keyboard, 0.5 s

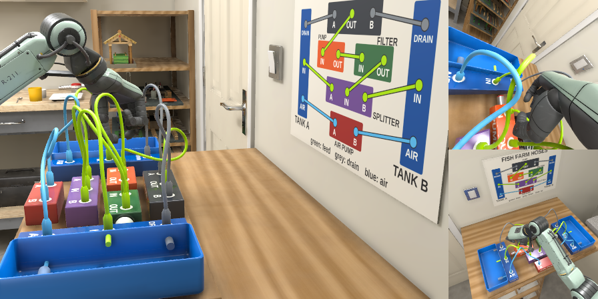R -219 250 1018, 16 98 -10, 48 0 88, 15, tips 22 32 129, 23 81 130, 8 52 89, -13 48 79. Base. Camera 371, 0 25 97, 100 0 0

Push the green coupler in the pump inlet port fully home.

> f12 x1
